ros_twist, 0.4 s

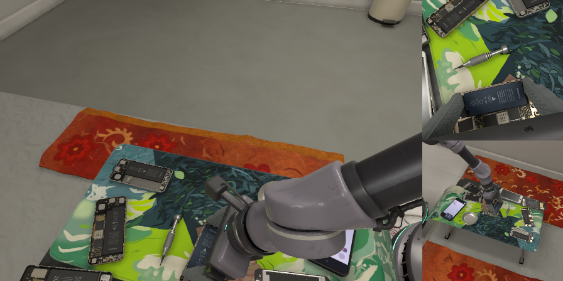R 392 570 442, 38 29 -88, 59 -81 -1, 97. Camera 232 648 941, 57 -34 -75, -51 -86 0

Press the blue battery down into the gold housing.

twist: {linear: {x: 0.000, y: -0.001, z: 0.005}, angular: {x: 0.00, y: 0.00, z: 0.00}}
gripper: {position: 0.094}
